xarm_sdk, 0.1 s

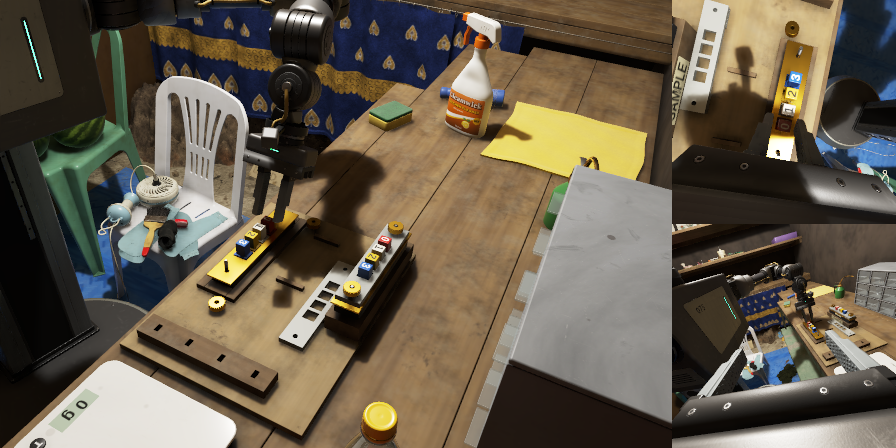R 364 -262 332, -4 98 -20, 100 3 -2, 110. L 467 249 81, 10 -41 -91, -97 -23 0, 30. Camera 1031 -273 655, -49 62 -61, 76 65 5
right.set_servo_cartesian([363.9, -261.9, 331.7, -175.5, -78.6, 87.5])
right.set_gripper_position(850)
left.set_servo_cartesian([467.1, 248.8, 81.2, -179.9, -25.0, -76.7])
left.set_gripper_position(232)

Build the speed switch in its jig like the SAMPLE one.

right.set_servo_cartesian([364.0, -262.1, 331.5, -175.4, -78.6, 87.4])
left.set_servo_cartesian([495.5, 238.6, 97.2, -178.0, -24.5, -77.5])
